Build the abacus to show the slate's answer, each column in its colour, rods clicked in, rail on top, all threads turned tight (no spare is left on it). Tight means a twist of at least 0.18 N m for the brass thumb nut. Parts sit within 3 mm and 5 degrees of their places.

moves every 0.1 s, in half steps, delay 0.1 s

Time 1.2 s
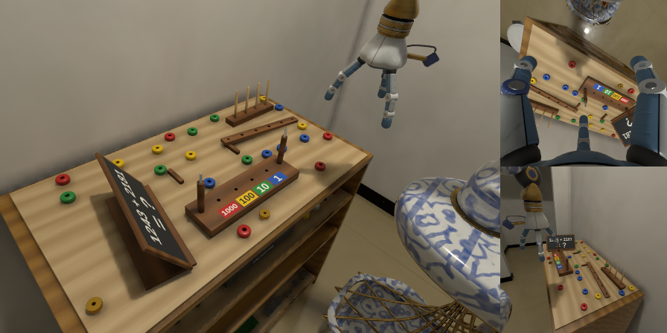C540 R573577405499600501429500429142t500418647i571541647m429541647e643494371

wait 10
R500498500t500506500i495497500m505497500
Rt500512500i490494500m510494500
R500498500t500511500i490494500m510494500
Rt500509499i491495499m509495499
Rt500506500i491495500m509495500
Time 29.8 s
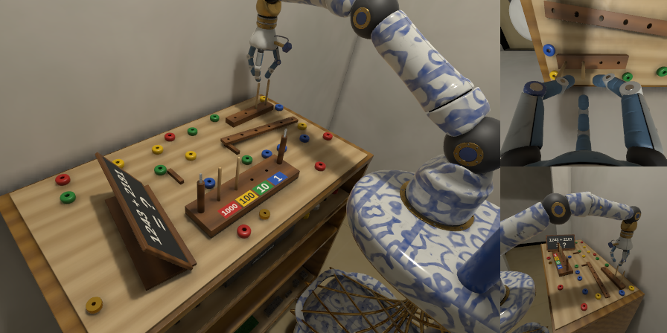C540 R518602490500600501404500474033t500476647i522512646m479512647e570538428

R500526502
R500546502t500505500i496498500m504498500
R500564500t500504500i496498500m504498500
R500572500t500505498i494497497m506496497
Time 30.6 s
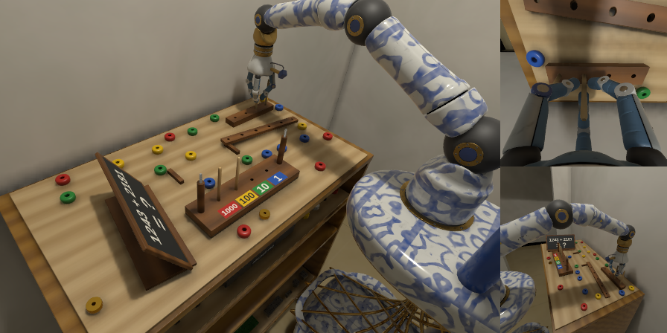C540 R518624491500600502404501474007t500489644i510506643m491505644e568543429

Rt500494502i505503503m494503503
Rt500492503i506504504m492504504
Rt500496501m496502502
Ri501500501
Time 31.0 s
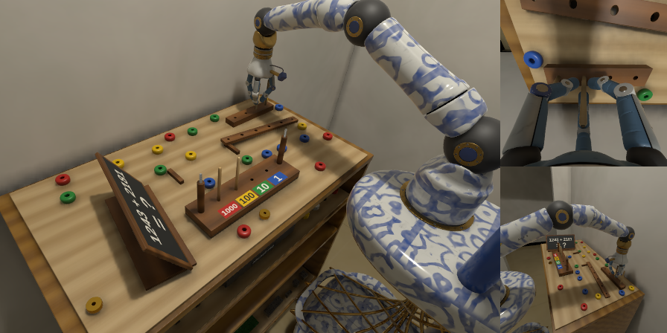C540 R518624491500600502404500474018t500483646i515509646m485508646e568543429

Rt500508500i494497500m506497500
hold
Ri494497500
Ri497498500m503498500
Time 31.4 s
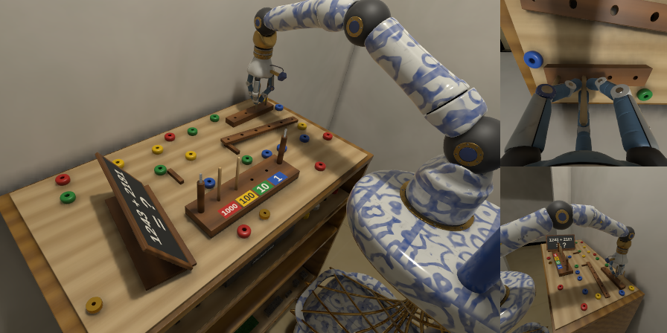C540 R518624491500600502404500474007t500489647i510506647m490506647e568543429

hold
Rt500501500i498498499m503498499
Rt500502500i497497498m504498498
Rt500503500i496497498m505498498
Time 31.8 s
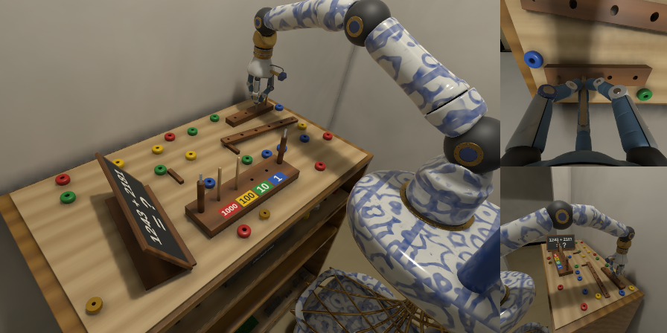C540 R518624491500600502404500474006t500489647i510505647m491505647e568543429

Rt500503499i495497497m506498497
Rt500504498i494497497
Rt500504497i494497496
hold
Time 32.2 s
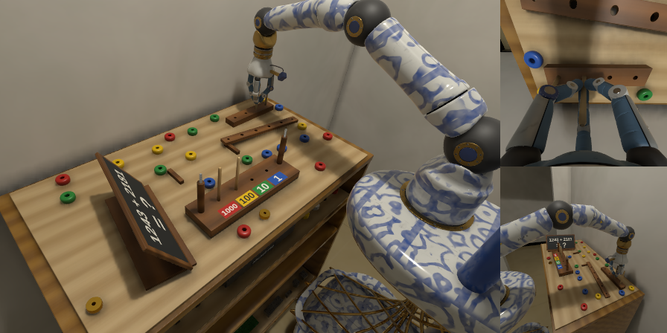C540 R518624491500600502404500474004t500490647i509505647m491505647e568543429

hold
R500488500t500508496i491495495m510494494
R500472500t500515492i481489488m519489487
R500448500t500521487i474485480m526485479
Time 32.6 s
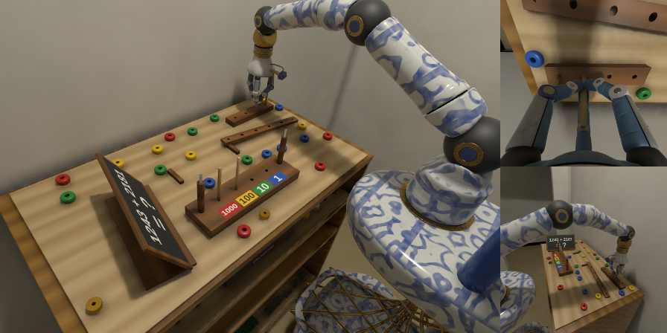C540 R518622491500600502404500474003t500491646i509505646m492505646e568543429

R499428494
R499430465m525486480
R498444433
R496460405
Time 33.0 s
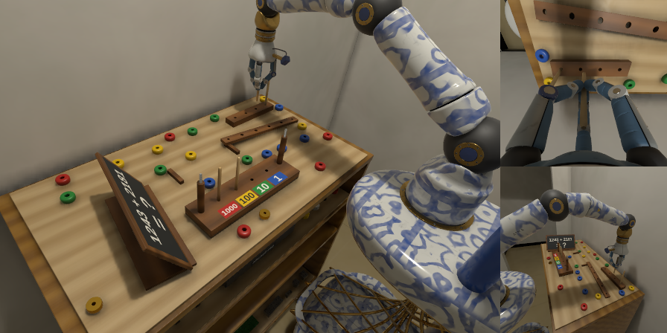C540 R518608483500600502404500474002t500492646i508504646m492505646e571531423

R494474387
R496488374
R496498366498500498500
R496504364
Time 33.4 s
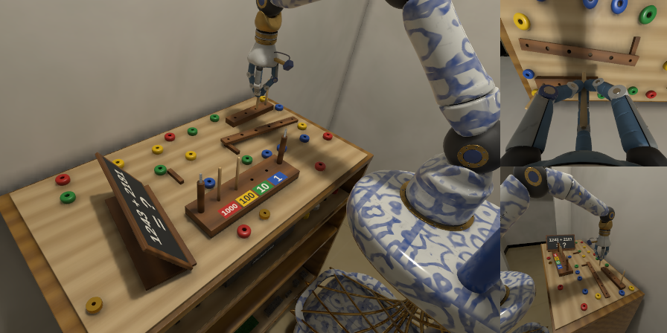C540 R517605456499600502404500474002t500492646i508504646m493505646e575516406

R494510364
R494516364
R494520366498500500500
R497522368
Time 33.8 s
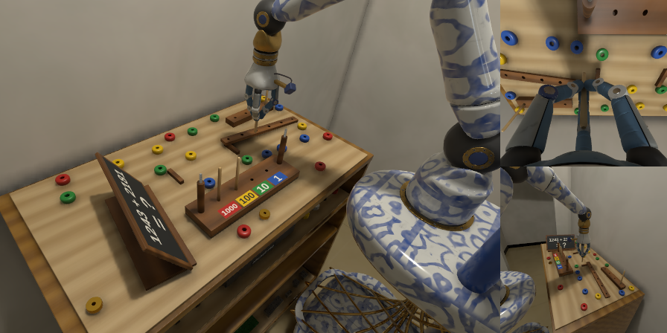C540 R515608430499600502404500474002t500492646i508504646m493505646e578509395

R495522370
R496520382
R497520400
R498514431
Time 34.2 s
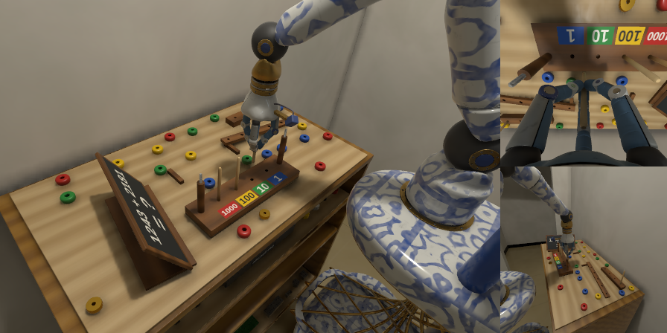C540 R515613403499600502404499474001t500492646i508504646m493505646e579506385

R497508458
R500504480
R501500496498500500500
hold
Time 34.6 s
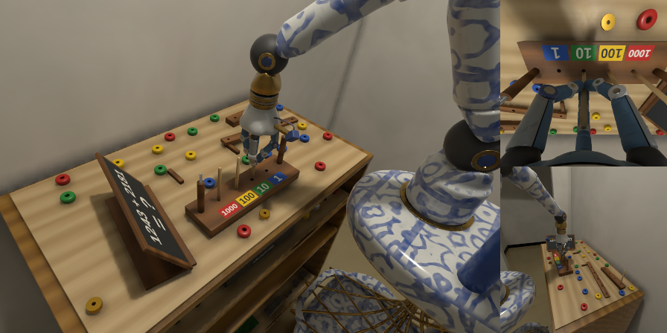C540 R514614395499600501404499474001t500492646i508504646m493505646e579505382

hold
hold
R500500500
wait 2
R500508500502500502500
R500514502504500501500
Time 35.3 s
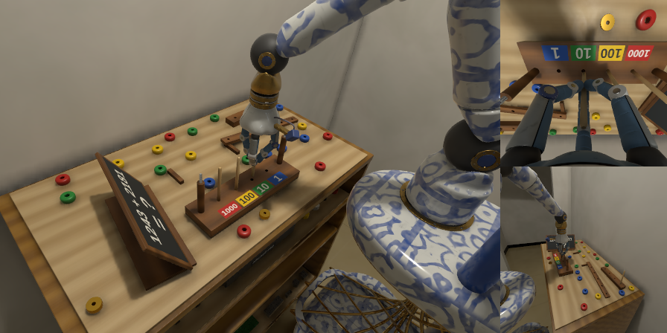C540 R514614395499600501404499474001t500492646i508504646m493505646e579505382

R502518500
R502518500
R500520500
R500522500
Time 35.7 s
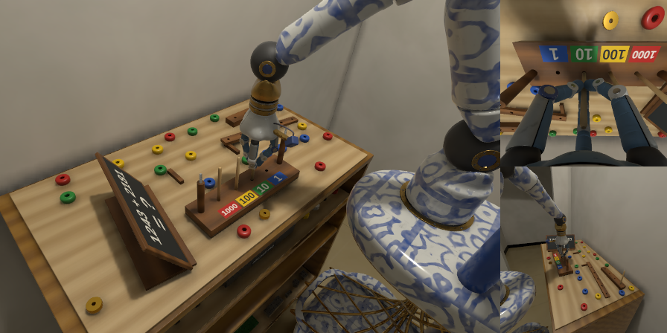C540 R514618395498600503404499474001t500492646i508504646m493505646e577506381

R500520500
R500520500
R500518500e489506494
R500518500
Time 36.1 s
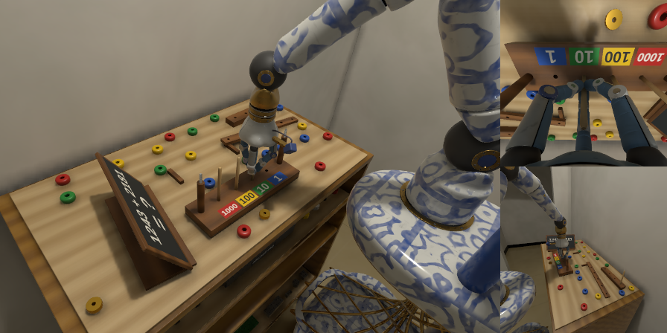C540 R514622395498600502404499474001t500492646i508504646m493505646e575508382

R500520500
hold
R502516500
hold
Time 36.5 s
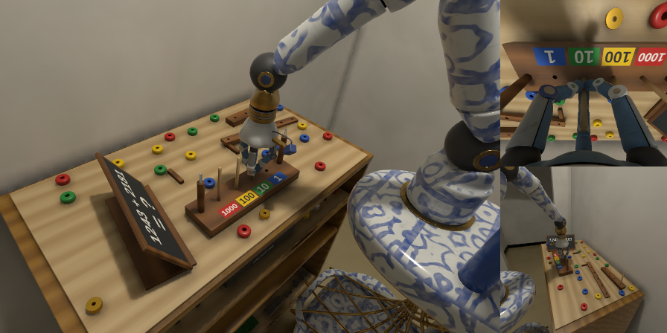C540 R514623395498600503404498474001t500492645i508504645m493504645e575508381

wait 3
R500504500
R500494500
R500494500
hold
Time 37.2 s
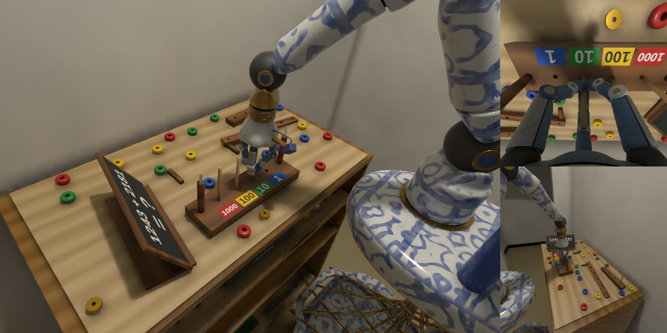C540 R514622395498600502404499474001t500492646i508504646m493504646e575508381

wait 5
R502494500t500511495i486492492m513492492
R502486500t500501500i499500500m501500500
R500454500t500499500i501500500m499500500
R500418500t500499499i501500499m499500499
R500390508t500499499i501501499m499500499
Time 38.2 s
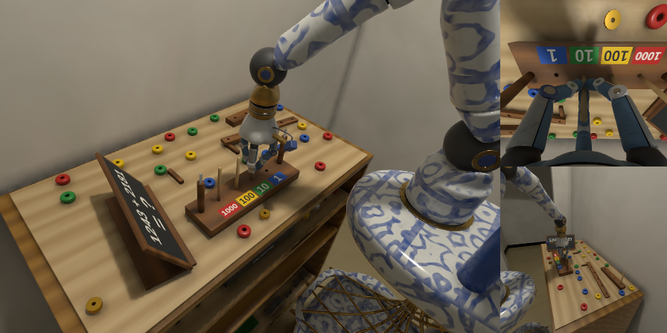C540 R514618395498600502404499474005t500490647i510505647m491506647e577506381

R501378522t500498499i502501499m498501499
R505384552t500491500i507504499m493504500
R510402584t500487500i510506500m489506500
R513436610t500490501m491505501
